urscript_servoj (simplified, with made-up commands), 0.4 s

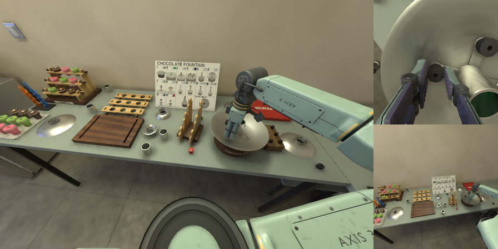R joints 81 111 -82 114 -67 88 153, 631 -144 125, 0 0 -100, 88 -47 0, 25. Torso joints 618. Base. Camera 237 10 549, 70 9 -71, 12 -99 0
servoj([1.4054, 1.9455, -1.4397, 1.9940, -1.1765, 1.5283, 2.6627])
rq_move(202)
set_torso([0.618])
set_base([0.000, 0.000, 0.0000])

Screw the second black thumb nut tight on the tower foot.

servoj([1.3849, 1.8415, -1.3619, 1.9889, -1.2414, 1.6442, 1.8738])
rq_move(174)
set_torso([0.617])
set_base([0.000, 0.000, -0.0001])
